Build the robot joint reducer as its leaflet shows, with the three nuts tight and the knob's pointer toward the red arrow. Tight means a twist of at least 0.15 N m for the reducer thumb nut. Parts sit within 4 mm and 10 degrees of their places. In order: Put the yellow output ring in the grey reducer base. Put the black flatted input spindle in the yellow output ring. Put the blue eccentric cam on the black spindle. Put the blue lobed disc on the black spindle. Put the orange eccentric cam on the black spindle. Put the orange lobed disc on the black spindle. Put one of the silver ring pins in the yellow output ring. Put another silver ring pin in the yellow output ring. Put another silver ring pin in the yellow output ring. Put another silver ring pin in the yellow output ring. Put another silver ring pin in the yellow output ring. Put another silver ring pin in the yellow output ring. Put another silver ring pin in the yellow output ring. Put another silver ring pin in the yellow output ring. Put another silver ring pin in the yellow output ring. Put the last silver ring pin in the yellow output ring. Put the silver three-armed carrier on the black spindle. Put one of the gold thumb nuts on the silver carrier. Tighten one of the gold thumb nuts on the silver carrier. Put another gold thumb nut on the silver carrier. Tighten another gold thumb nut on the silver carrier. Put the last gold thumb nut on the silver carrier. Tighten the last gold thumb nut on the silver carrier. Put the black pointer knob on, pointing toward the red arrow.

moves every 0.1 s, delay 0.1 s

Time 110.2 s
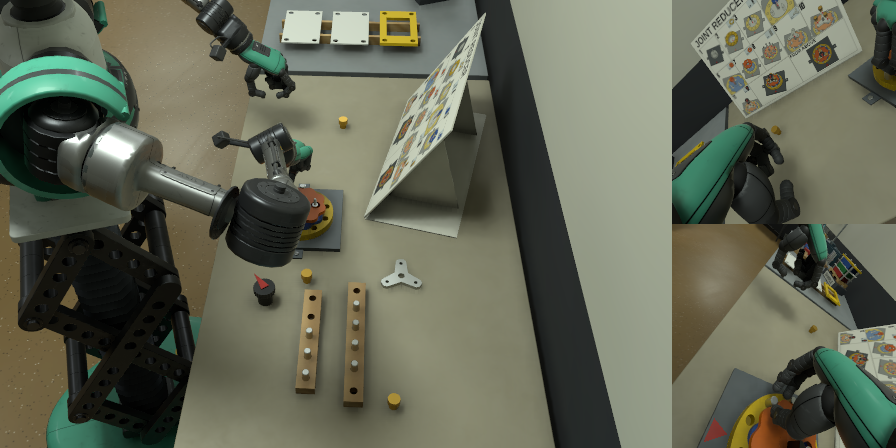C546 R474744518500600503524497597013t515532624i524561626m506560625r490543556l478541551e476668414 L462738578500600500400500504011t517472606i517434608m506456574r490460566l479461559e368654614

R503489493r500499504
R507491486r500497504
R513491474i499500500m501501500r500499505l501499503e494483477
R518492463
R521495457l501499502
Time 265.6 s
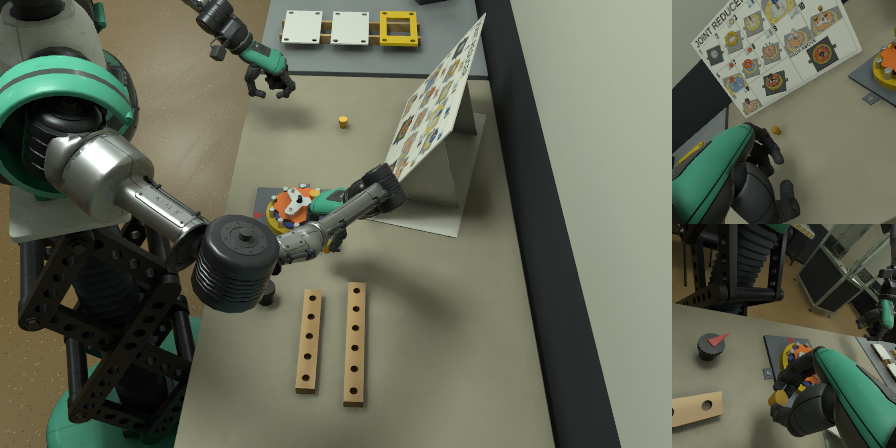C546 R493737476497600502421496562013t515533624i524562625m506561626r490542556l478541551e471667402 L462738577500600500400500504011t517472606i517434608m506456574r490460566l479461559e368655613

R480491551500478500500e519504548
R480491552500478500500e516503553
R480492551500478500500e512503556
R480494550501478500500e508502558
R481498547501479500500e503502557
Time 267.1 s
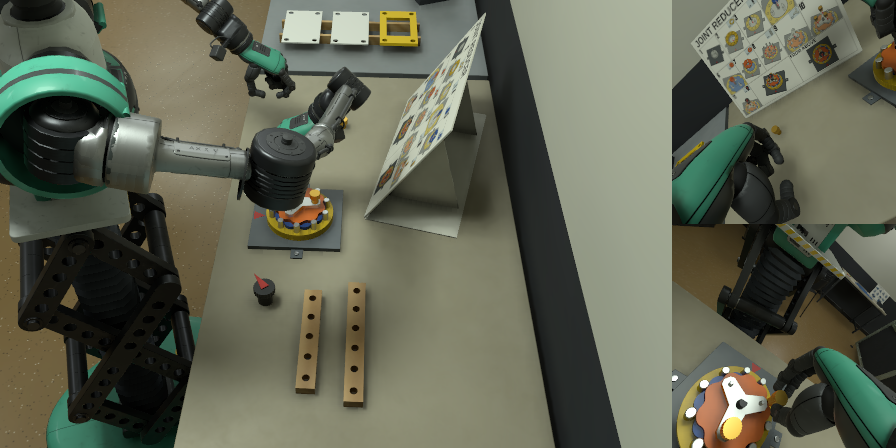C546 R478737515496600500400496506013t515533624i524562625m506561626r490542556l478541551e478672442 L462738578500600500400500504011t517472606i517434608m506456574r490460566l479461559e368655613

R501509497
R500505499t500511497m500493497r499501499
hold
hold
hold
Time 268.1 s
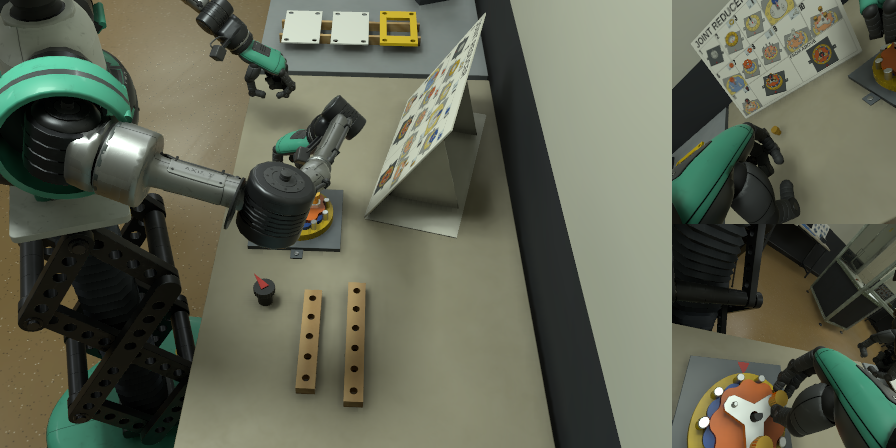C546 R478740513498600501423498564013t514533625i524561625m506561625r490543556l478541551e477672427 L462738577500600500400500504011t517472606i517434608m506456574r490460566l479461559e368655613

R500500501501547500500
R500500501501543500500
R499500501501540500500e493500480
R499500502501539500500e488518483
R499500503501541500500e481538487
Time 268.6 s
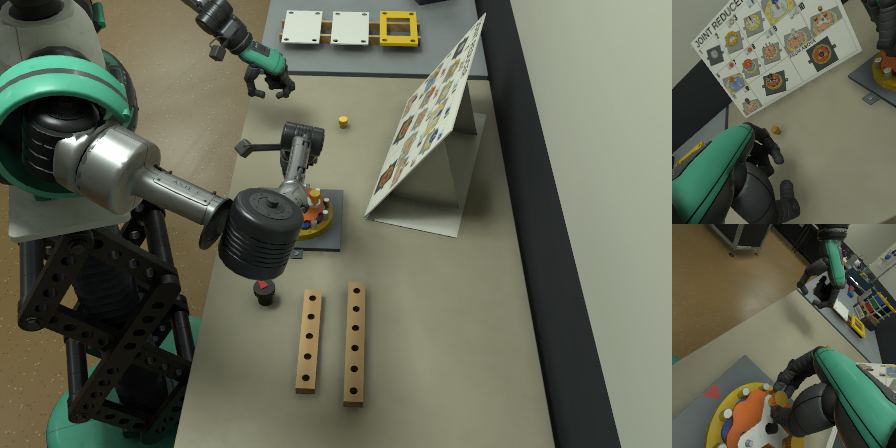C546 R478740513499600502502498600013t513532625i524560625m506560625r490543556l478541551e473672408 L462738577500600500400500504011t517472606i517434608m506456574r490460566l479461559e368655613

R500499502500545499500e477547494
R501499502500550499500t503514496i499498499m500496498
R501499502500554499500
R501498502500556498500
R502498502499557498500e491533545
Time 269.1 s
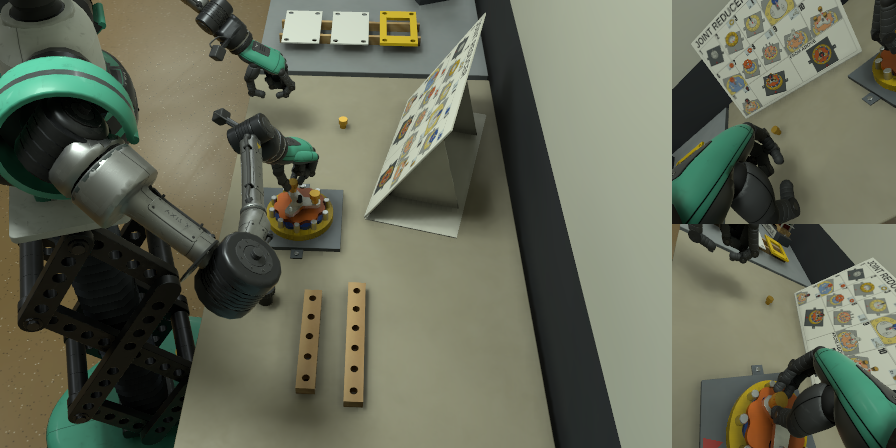C546 R478740513502600502581498559013t513532625i523560625m506561625r490543556l478541551e463693413 L462737577500600500400500504011t517472606i517434608m506456574r490460566l479461559e368655613

R502498502499550499500t502509498i500498500m500497499
R501498502499528499500t500502500i500499500m500499500
Rt500499500i500501500m500501500
Ri500502500m500502500
Rt502499499i500503500
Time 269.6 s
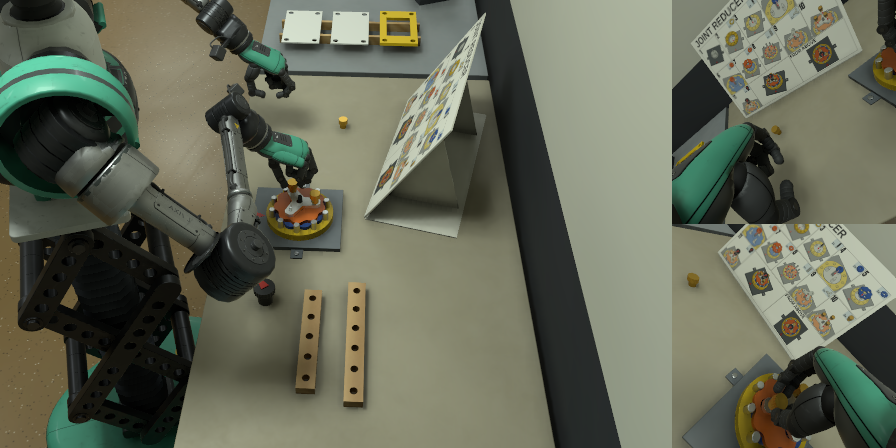C546 R478740514503600501599497517017t512529625i523560625m506562625r490543556l478541551e461700425 L462738578500600500400500504011t517472606i517434608m506456574r490460566l479461559e368655613

Rt501499499i500504500m500503500
Rt502496499i500506500m500505500r500499502l500499501
Rt502496500i500504501r501497503l501497503
Rt502498500r500498506l501498505
Rt501500500i500501500r500499504
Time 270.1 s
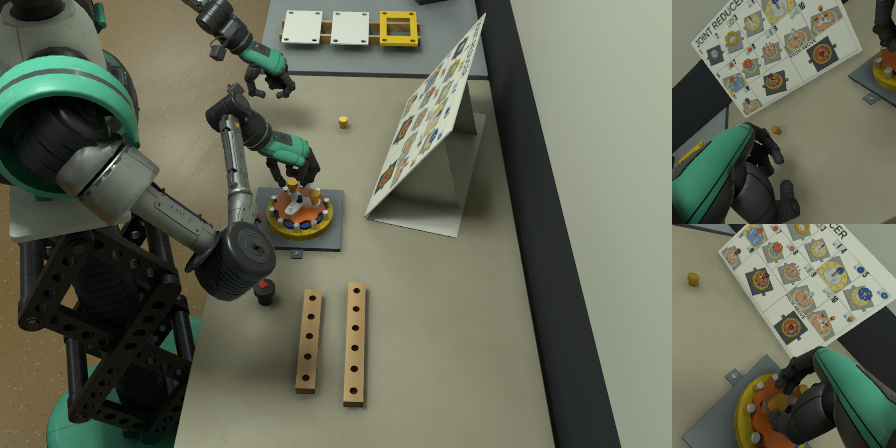C546 R478740514503600500598497517027t514525624i523567625m506567625r490540559l479539554e461700425 L462738578500600500400500504011t517472606i517434608m506456574r490460566l479461559e368655613

Rl500500502
R500500499500493500500t500501500r500500502l500501503
R500500499500473500500r500500502
R500500498500454501500r500500502e510473458
R499500498501446501500r500500502l500500501
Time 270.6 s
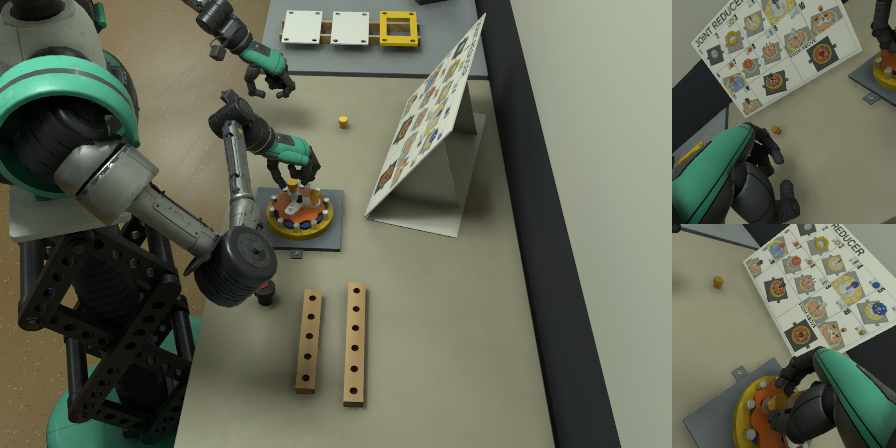C546 R478740513503600500586498551026t515526624i523567625m506567625r490541563l478540558e463694415 L462738578500600500400500504011t517472606i517434608m506456574r490460566l479461559e368655613

R499500498501445501500r500500502
R499500499501449501500r500500502
R500499500501452501500l501500501e515464491
R501499500501455501500
R503499500501458501500l501499501
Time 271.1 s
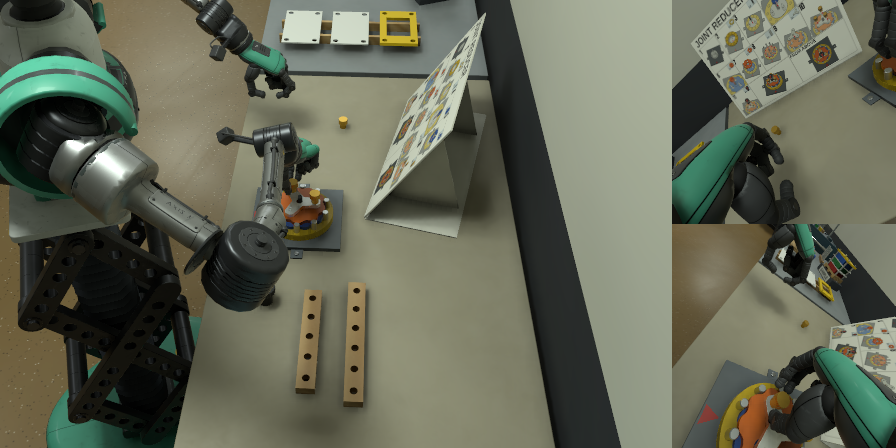C546 R478740513501600501511499599026t515526624i523567625m506567625r490540566l479540559e470677406 L462738578500600500400500504011t517472606i517434608m506456574r490460566l479461559e368654613

R501500500501459502500
R501499500501457501500
R500498501501455501500t500501500m500499500
R499498501500451502500t500505500i501497500m500495500
R499499501500447502500
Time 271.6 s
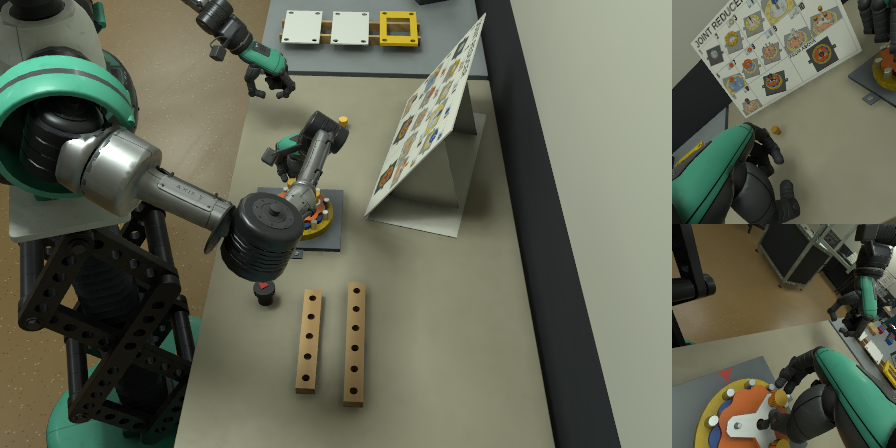C546 R478740513499600502442498582025t515526624i523567625m506567625r490540566l479539560e474676415 L462738577500600500400500504011t517472606i517434608m506456574r490460566l479461559e368654613

R499499501500445501500t500505500i500497500m500495500e508499553
R499499500500445501500t500504500i500496500m500497500
R500498500499461501500t500499500
R499499500499483501500t500504499i499500500m500497499
R499500500499512500500t501512496i499497499m500494497r500500498l500500498
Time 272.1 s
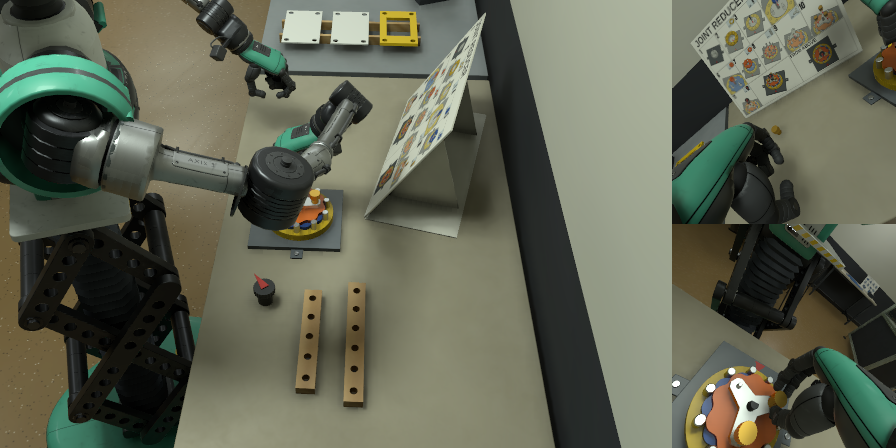C546 R478740513496600500401496511016t515530625i524562625m506561625r490540566l479539560e476676440 L462738578500600500400500504011t517472606i517434608m506456574r490460566l479461559e368654613

R499500499499538499500t502517495i499496498m499493497r500500497l501500497e500502463
R499500499500552499500t502515496m499495498
R499500499500556500500t502516494i499495498m499494497r500500497l501500497
R499500500500553500500t502518493i499494498m500492496r500500497e491495452
R498500500500550500500t502518494i499493498l500500497
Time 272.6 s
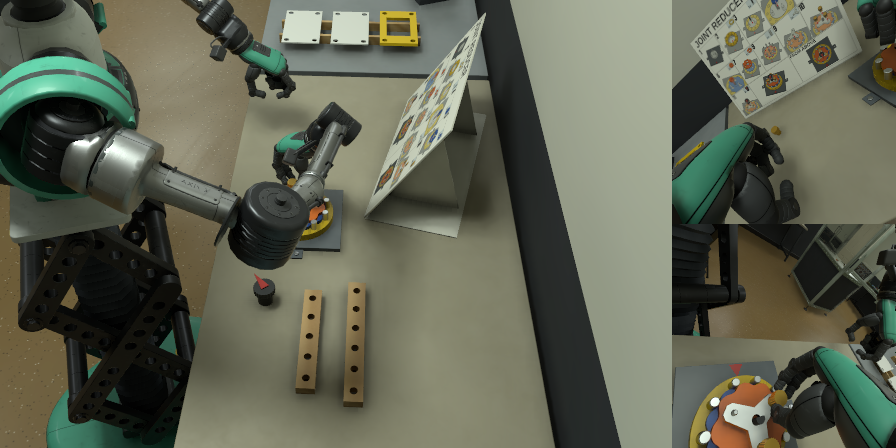C546 R479740513498600501436498577012t515534624i523562624m506560625r490540562l479539556e475677421 L462738577500600500400500504011t517472606i517434608m506456574r490460566l479461559e368655613

R498500500501547499500t502518494i499492498m500491497r500500497
R498499501501545500500l500500498e489505476
R497499501501543500500r500501497l500501498e482525482
R497499502501546500500e473544490
R499499502500551499500t504517495i499495499m500493497e471548500
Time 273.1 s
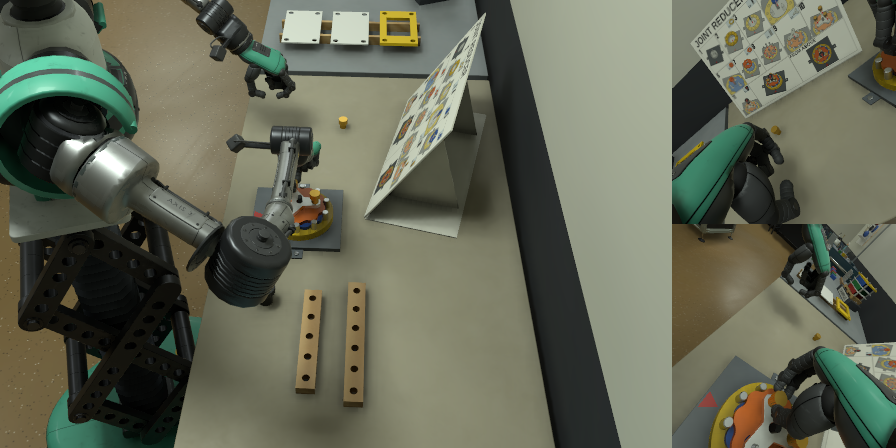C546 R478740513500600502523498597012t513533624i523561624m506560625r490541558l479540552e466684405 L462738577500600500400500504011t517472606i517434608m506456574r490460566l479461559e368655613

R500499502500554499500t504516495i499496499m500494497r500501499l500501499
R500498502501556499500t504514496
R500498502500557499500t503513496m500495498l500501499
R501498502500557499500t503512497i499497499m500496498e487532548
R500498502500542498500t501506498i500498499m500498499
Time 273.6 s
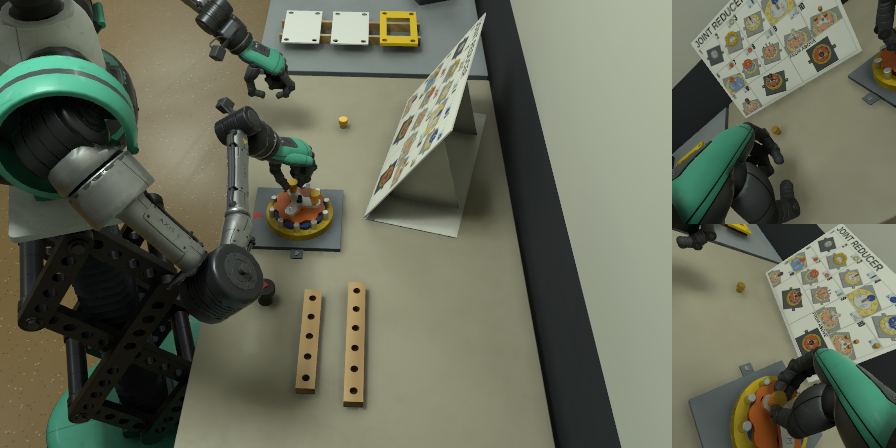C546 R478741513502600501595498532013t515532624i523561625m506560625r490542557l478541551e456704419 L462738577500600500400500504011t517472606i517434608m506456574r490460566l479461559e368655613

Rt500501500i500501500m500501500
R501498501499489499500t500499500
R501499501500463500500t501499500i500502500m500501500
R501500500500449500500t501499499i500503500m500502499e513471457
R500500499501445500500t500498499i500504500m500504500
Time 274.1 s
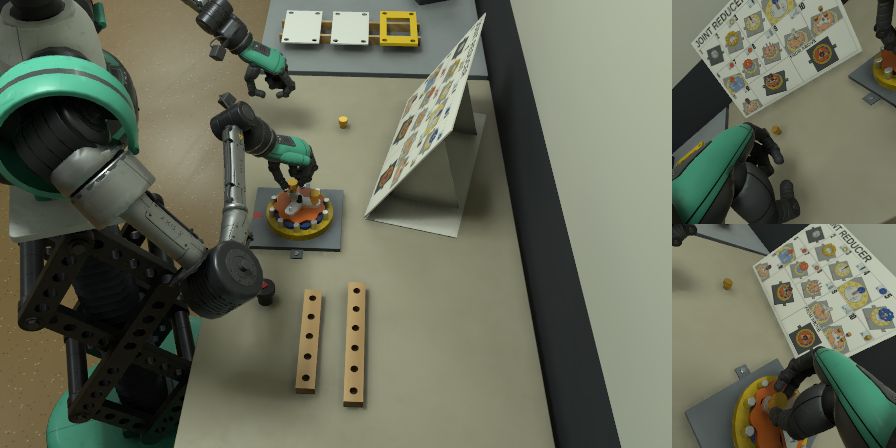C546 R478741513503600500587497550018t515529625i523563625m506562625r490542557l478541551e457703418 L462738578500600500400500504011t517472606i517434608m506456574r490460566l479461559e368655613

R500500499501446501500t499497499m500504500
R500500500501448501500i500501500r500500501l500499501
R500499500501450501500t500498500i500501500m500503500r500500503l501498503
R501499500501453501500i500501501r500499503l500498505e519473504
R502498500501455501500t501500501r500497504
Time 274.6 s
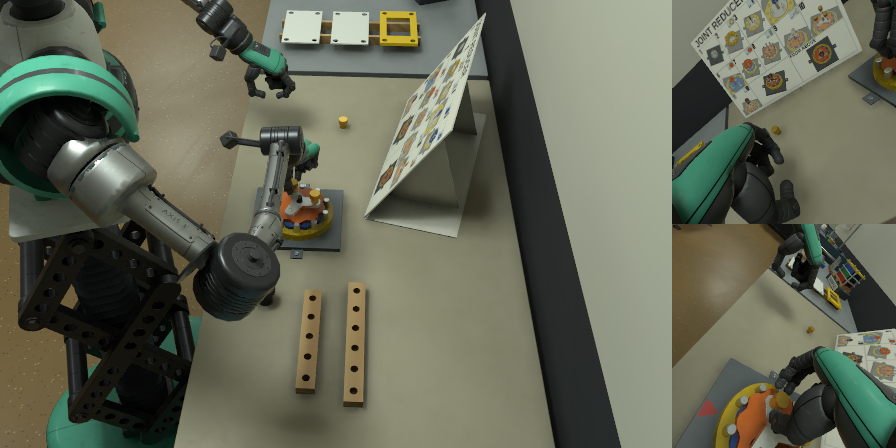C546 R478741513501600502500498600026t514526624i523566625m506567625r491541559l479539554e467683406 L462738578500600500400500504011t517472606i517434608m506456574r490460566l479461559e368655613

R502498500501454501500r500499505
R500499500501451502500i500499500r500500506l501500504
R499499501500448502500t500505500i500494500m500496501
R499499501500446501500t500505500
R500499501500445501500t500505500m500495500
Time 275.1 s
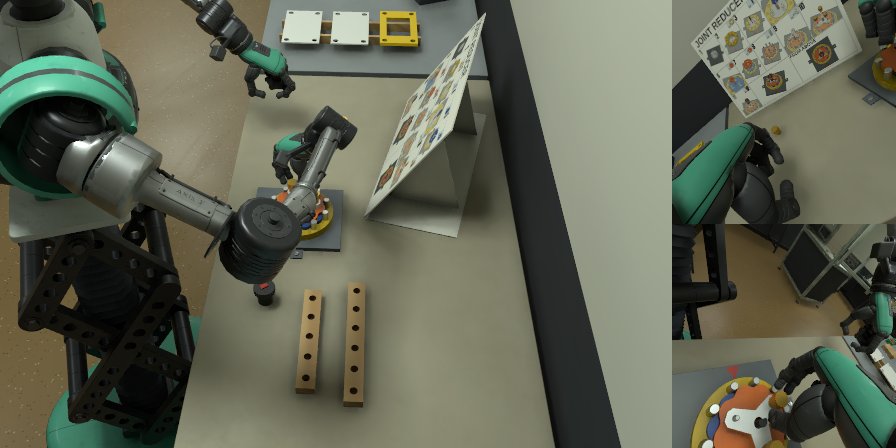C546 R478740513498600502428497569021t515528624i523564626m506566625r491540566l479539559e472682419 L462738577500600500400500504011t517472606i517434608m506456574r490460566l479461559e368655613

R500499500500445501500t500501499m500499499
R500498500499460501500t501508498i500495498m500497498r499500498l500500499e505491542
Rt501515495i499492497m500494497r500500497l500500497
R499500500499512500500t502520493i499490496m500491496
R499500500500538500500i498490496m500493497r500500497l501501497
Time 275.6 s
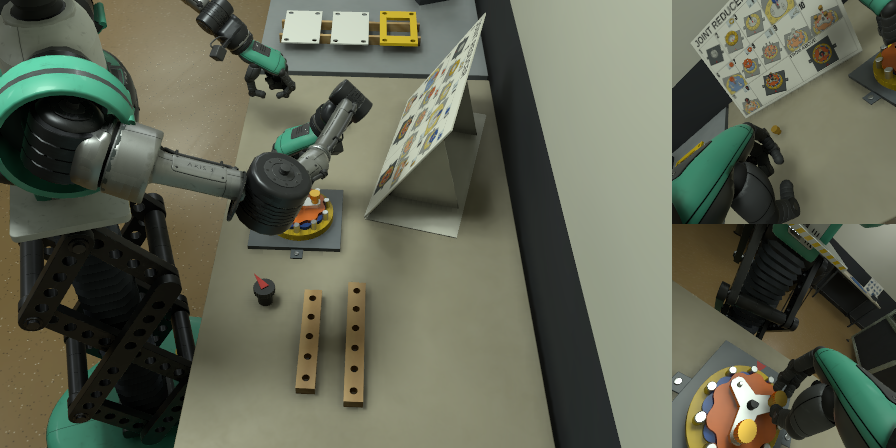C546 R478740513496600500402497519013t515533624i524560625m506560624r490540564l479539557e475680437 L462738578500600500400500504011t517472606i517434608m506456574r490460566l479461559e368655613

R499499500500551499500t501516494i498491497m500495498r500500497l501501497
R499500500500555499500t502516494m499494498e491502447
R499500500500554500500t502516495r500500497l500500498
R499500500500552500500t502518494i498490497l500500498
R499500501501550500500m500493498r500500497l500500498e486503467
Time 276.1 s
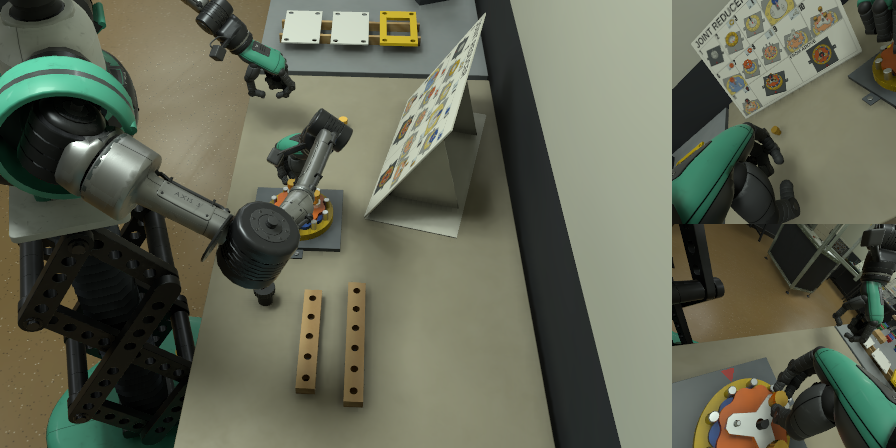C546 R478740513499600501461498592012t515533623i523560625m506560624r491540560l479540553e470681412 L462738577500600500400500504011t517472606i517434608m506456574r490460566l479461559e368655613

R499500501501549500500m500494498l500501498e478520476
R499499502501549500500t503518494i499491497r500501498e469539487
R500499502500552499500t504517495i499492498m500495498e465546499
R501499501500556499500t504516495i499493498r499501499l500501499
R501499501500557499500t504515496i499494498m500496499r499501499
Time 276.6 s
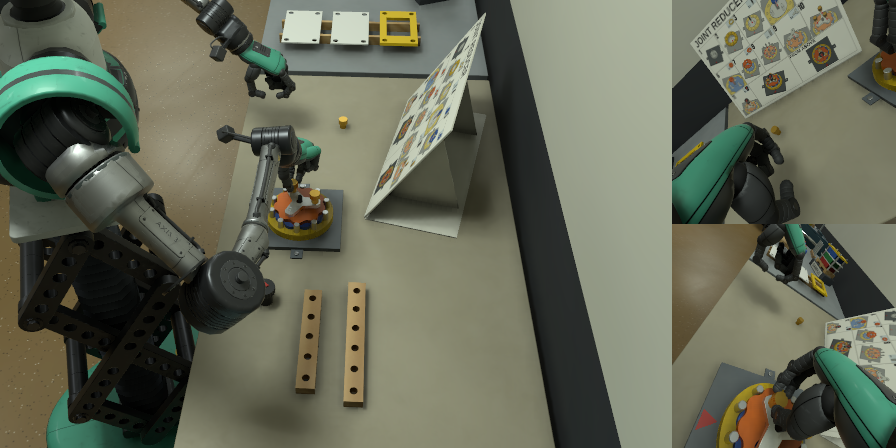C546 R478740513501600502551497586012t514532624i524560625m506560624r490541557l479541551e456698407 L462738577500600500400500504011t517472606i517434608m506456574r490460566l479461559e368655613

R501499501499557499500t503513496m500497499
R501499501499557499500t503512497i499495498r500502499
R501499501499549499500t502508498i499497499m500498499r500501500e486523546
R501499501499528500500t500502500i500499500m500499500r500499500
R501499500498508500500t500500499i500501500m500501500
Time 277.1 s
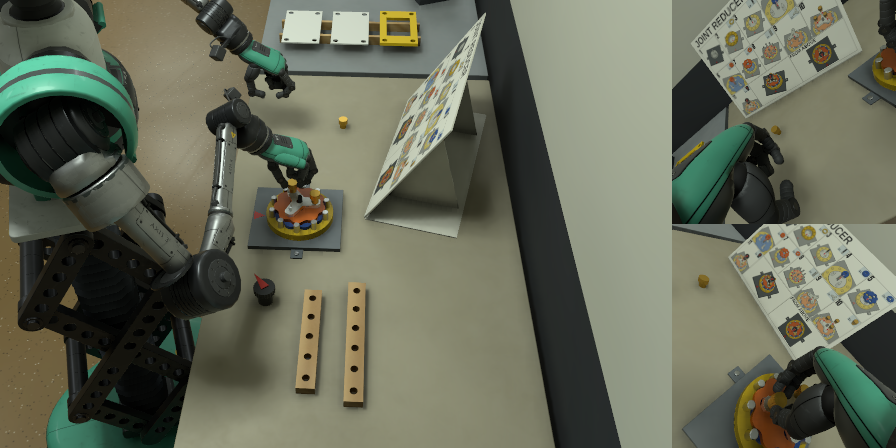C546 R478741513503600501598497517014t514531624i524560625m506560624r490542556l478542551e447712425 L462738578500600500400500504011t517472606i517434608m506456574r490460566l479461559e368655613

Rt501499500i500502500m500502500r500499500
Ri500503500m500503500
Rt501499500i500503500m500503500
Rt500497499i500506500m500504500r500499502l500499501
Rt501496499r500500504l500499503
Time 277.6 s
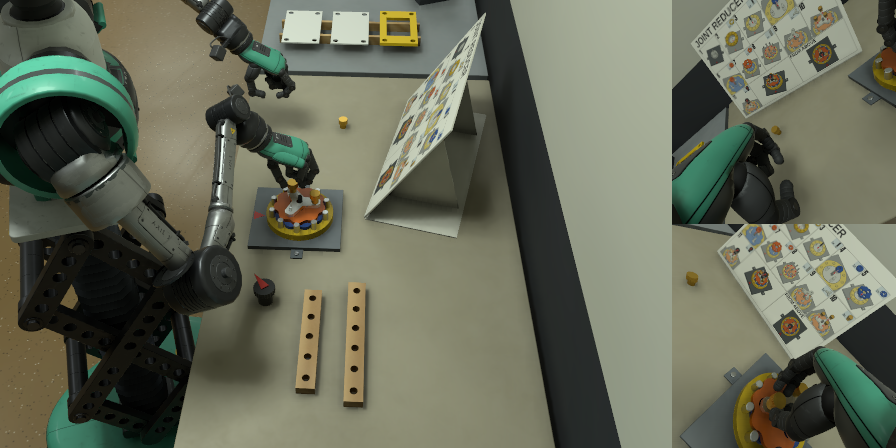C546 R478740513503600500598497517021t514528624i524564625m506564625r490541557l478541551e447712425 L462738578500600500400500504011t517472606i517434608m506456574r490460566l479461559e368655613

R500500500t500498500m500503501r500499504l501497504
R500500500500493500500r500500506l501499506
R500500500500473500500l500500504
R500500499500454500500r500500504l500500502
R500500499501446501500l500500502
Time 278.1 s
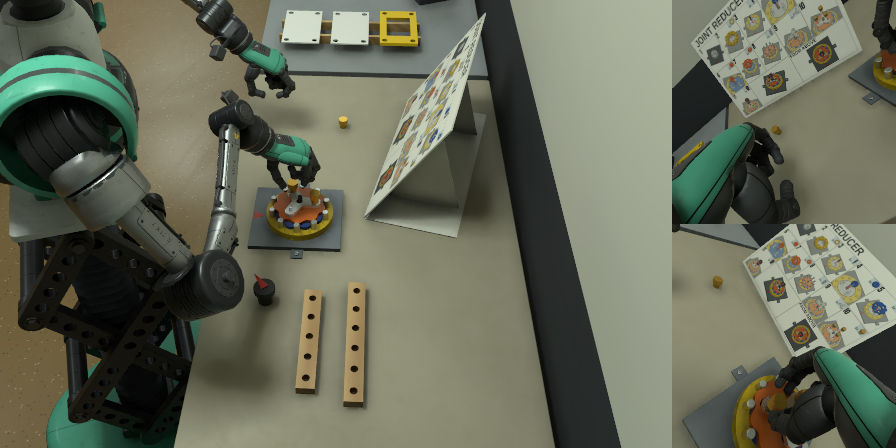C546 R478741513503600500586497551026t515526624i524567625m506567625r490540564l478539557e450707416 L462738578500600500400500504011t517472606i517434608m506456574r490460566l479461559e368655613

R500500499501445501500r500500502e522466464
R500500499501446501500l500500502
R500500500501447501500
R500499500501448501500
R501499500501449501500
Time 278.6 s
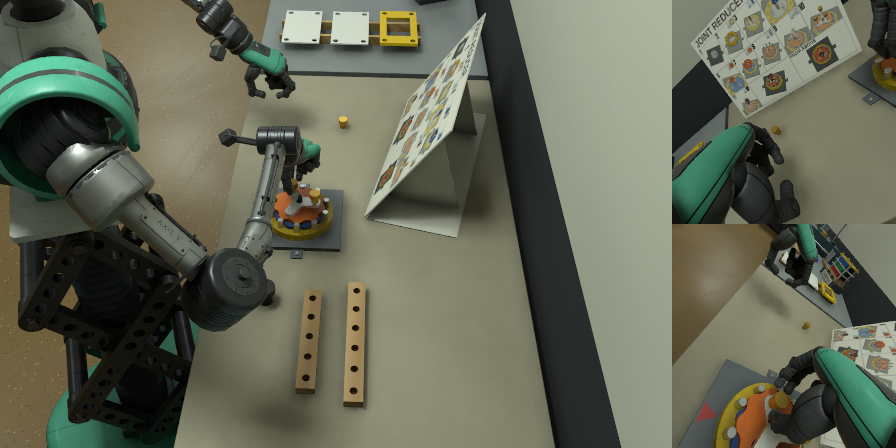C546 R478741513501600501504499600026t515526624i524567625m506567625r490540566l478539560e462691407 L462738578500600500400500504011t517472606i517434608m506456574r490460566l479461559e368655613

R501499500501448502500
R500499500501446502500t500502500i500498500m500497500
R499499501501444502500t500505500i500495500m500495500
R499499501500444501500m500495500
R500499500500444501500t500504500i500495500m500496500e513489554
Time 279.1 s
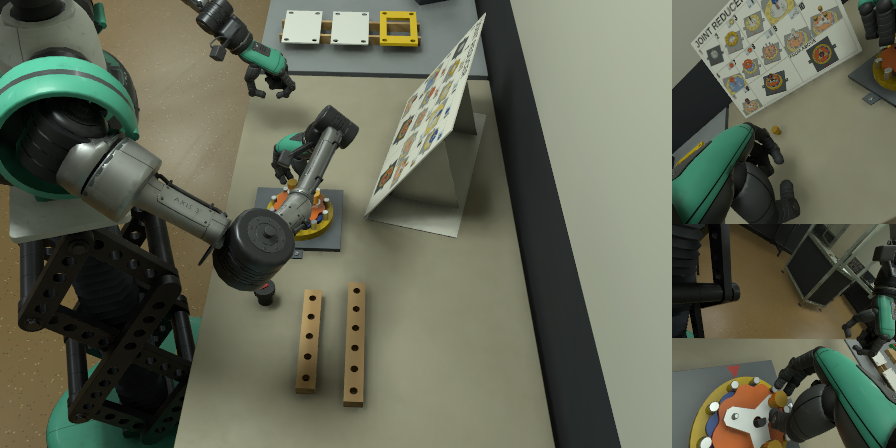C546 R478740513498600501419497558019t515529624i524563625m506563626r490540566l478539560e471688425 L462738578500600500400500504011t517472606i517434608m506456574r490460566l479461559e368655613

R500499500500446501500t501500500i499500500m500499500
R499498500499464501500t501506498i499497499m500497498r500500499l501500499
R499499500499488500500t501513496i499494498m500493497r500500497l501500497
R499500499499518500500t502521493i499490497m500490496
R499500499500542500500r500500497l501500497e495508459
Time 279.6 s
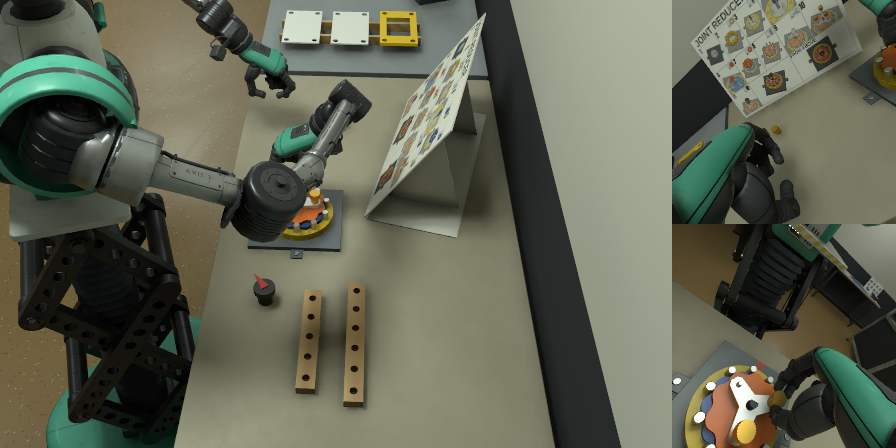C546 R478740513497600500403497522013t515532624i523561625m506559624r490540564l479539557e473685437 L462738578500600500400500504011t517472606i517434608m506456574r490460566l479461559e368655613

R499500499500553500500i499491497r500500497l501500498
R499500499500555500500m499492497r500500497l500500498
R499500500500555500500t503518494m499493497r500500497l500500498
R499500500500554499500t503516495i498493498r500500497l500500498
R498500501501554499500t503514495i498494498m500494497l500501498e478512467
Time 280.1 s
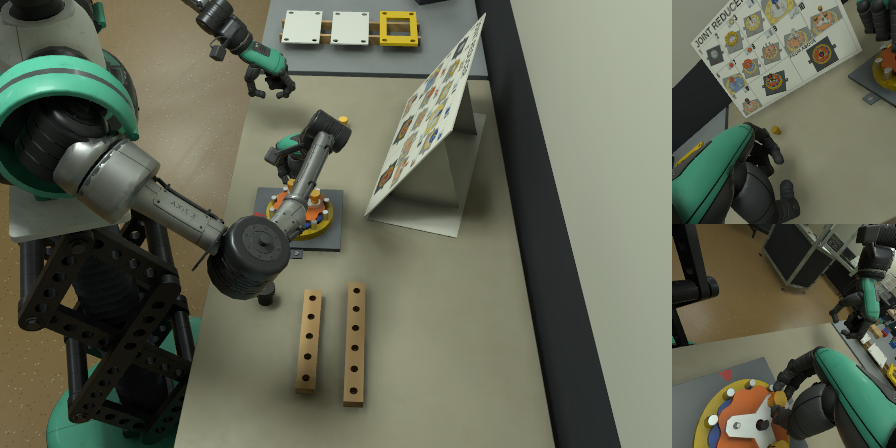C546 R478740513498600501456498590012t514532624i524560625m506559625r490540560l479539554e468688416 L462738577500600500400500504011t517472606i517434608m506456574r490460566l479461559e368654613

R498500501501555500500t503514496m500495498r500501498l500501498e466532480
R499500501501556500500t503513496i499495498e463539493
R500499501500557499500t504514496r500501498l500501499
R500499501500556499500r499501499l500501499
R500499501500556499500t504515496i499494498r499501499
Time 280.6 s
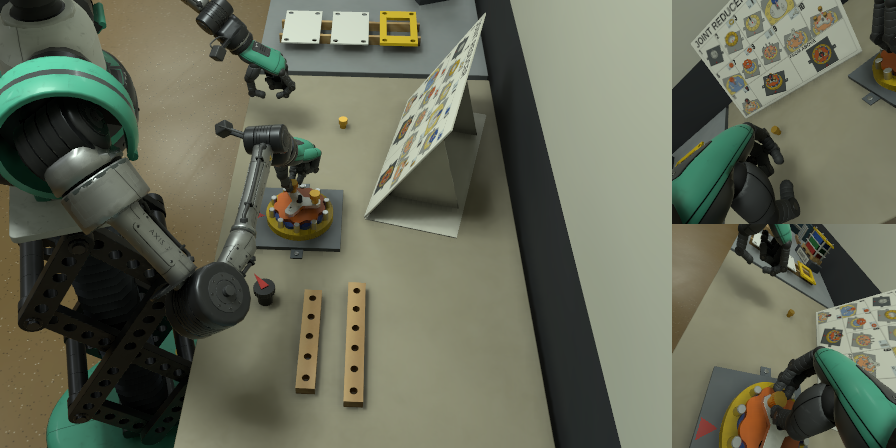C546 R478741513501600502561498579013t515532624i523560625m506559624r490541557l478541552e450705409 L462738577500600500400500504011t517472606i517434608m506456574r490460566l479461559e368655613

R501499501499557499500
R501499501499556499500t503513496i499495498r500501499
R500498501499537498500t501506498i500498499m500498499
R500498501499512499500t499500500i500501500m500501500r500499500
R501499501500483500500t500499500i500501500m500501500
